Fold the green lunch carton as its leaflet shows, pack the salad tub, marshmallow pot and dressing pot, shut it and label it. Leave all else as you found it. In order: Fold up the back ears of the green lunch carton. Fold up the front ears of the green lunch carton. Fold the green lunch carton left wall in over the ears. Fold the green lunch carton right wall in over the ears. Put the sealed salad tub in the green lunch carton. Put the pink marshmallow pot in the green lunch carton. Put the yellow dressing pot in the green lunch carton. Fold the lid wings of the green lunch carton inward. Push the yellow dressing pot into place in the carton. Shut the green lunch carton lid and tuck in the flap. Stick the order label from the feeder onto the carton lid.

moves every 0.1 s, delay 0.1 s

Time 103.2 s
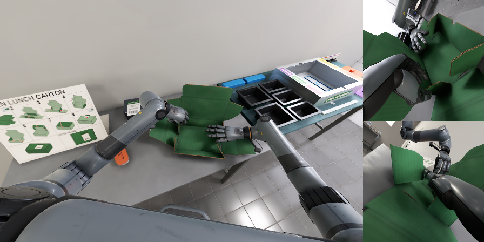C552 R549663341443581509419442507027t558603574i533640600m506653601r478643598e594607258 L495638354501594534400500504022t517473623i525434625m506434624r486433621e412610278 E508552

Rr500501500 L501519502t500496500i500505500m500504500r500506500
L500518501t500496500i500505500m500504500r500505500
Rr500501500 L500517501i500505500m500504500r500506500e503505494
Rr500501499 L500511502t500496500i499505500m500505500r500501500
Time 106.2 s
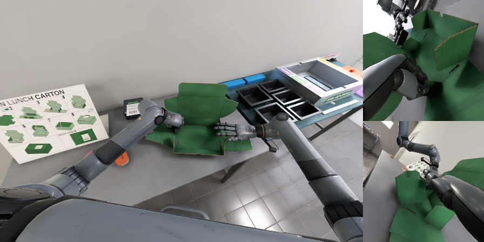C552 R556650334443582506419442509027t558603574i533640600m506653601r478644597e603603248 L491648355502594535400501504000t516459622i524446625m506443624r486441621e410612273 E508552

hold
hold
hold
Lt505486495r500501500
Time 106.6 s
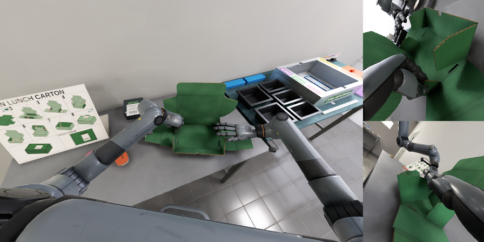C552 R556650334443582506419442509027t558603574i533640600m506653601r478644597e603603248 L490648354502594535400500504000t516460623i524446625m506443624r486442620e410612273 E508552

hold
R499500500
hold
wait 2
R505502491500498500500
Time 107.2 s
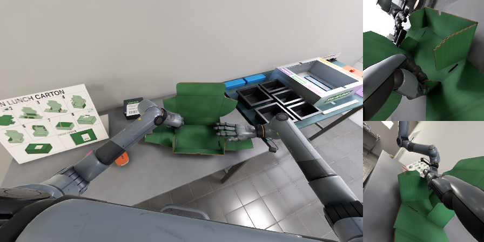C552 R556650334443582506419442509027t558603574i533640600m506653601r478644597e603603248 L490648354502594535400500504000t517460623i524446625m506443624r486442621e410612273 E508552

R509503482500496500500
R508507485500497500500
R505512492500498500500
R501516497
